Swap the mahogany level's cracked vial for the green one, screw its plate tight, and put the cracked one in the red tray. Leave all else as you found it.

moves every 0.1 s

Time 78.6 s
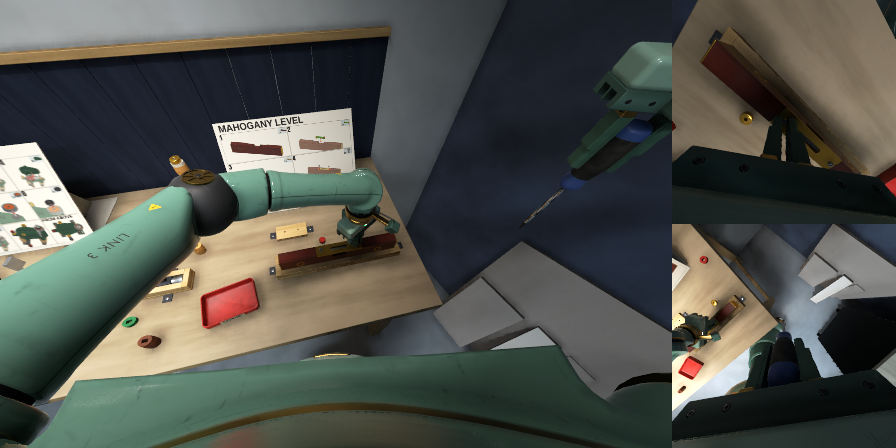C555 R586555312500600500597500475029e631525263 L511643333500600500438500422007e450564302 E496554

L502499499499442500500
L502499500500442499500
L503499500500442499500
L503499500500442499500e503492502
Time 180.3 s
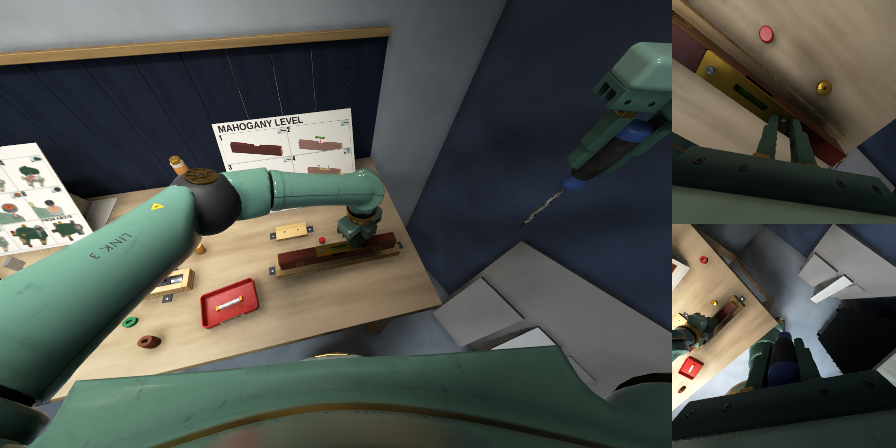C555 R586555312500600500597500475029e631525263 L511643333500600500570500571017e451563302 E496554

L500500499500446500483
L500499499500466500500
L500499500500487500500
L500499500
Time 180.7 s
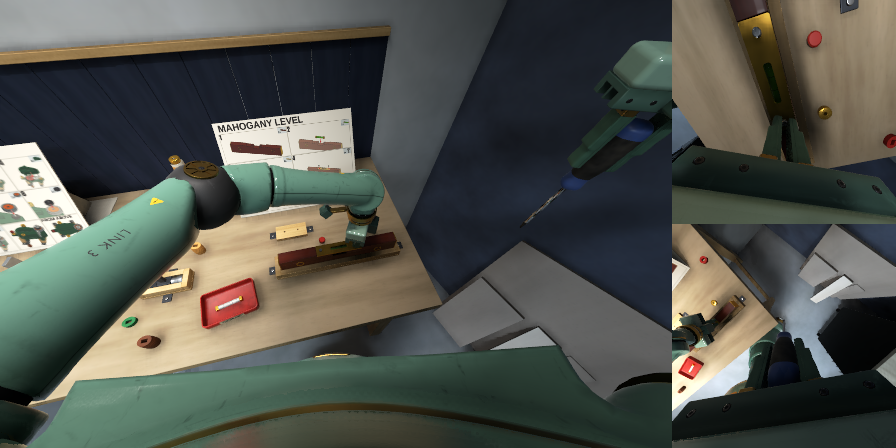C555 R586555312500600500597500475029e631525263 L511643333500600500526500597008e452560303 E496554

L500499500500504500500
L500499500500524500500
L500499500500545500500
L500499500501556500500
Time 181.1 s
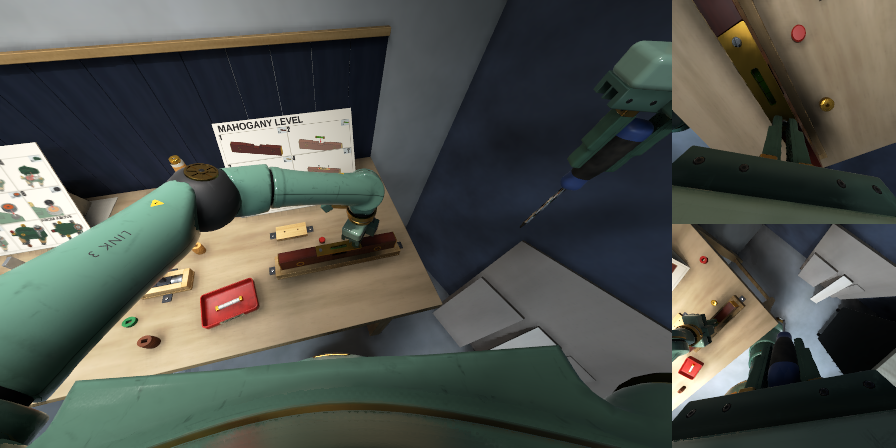C555 R586555312500600500597500475029e631525263 L511643333500600500555500584008e452562302 E496554

L501499500501558500500
L501499500501558500500
L501499500500558500500e499503499
L502499500500558500500
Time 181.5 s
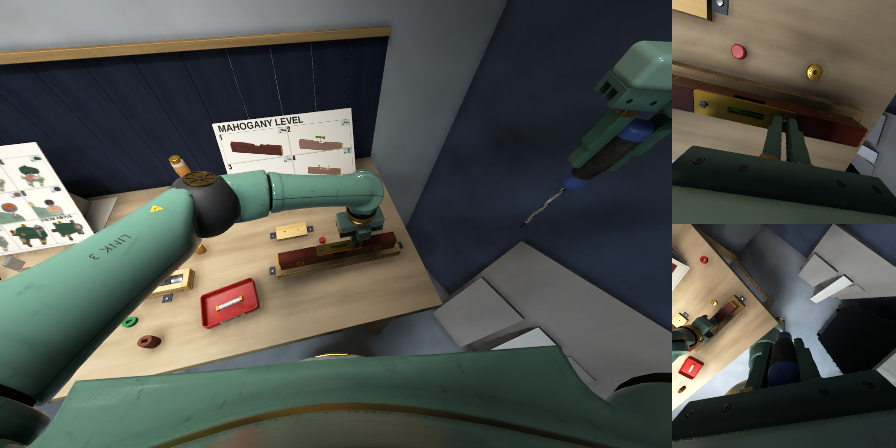C555 R586555312500600500597500475029e631525263 L511643333500600500599500515008e451564302 E496554

L502499500500558500500
L502499500501558499500
L503499500501559499500
L503499500500559499500
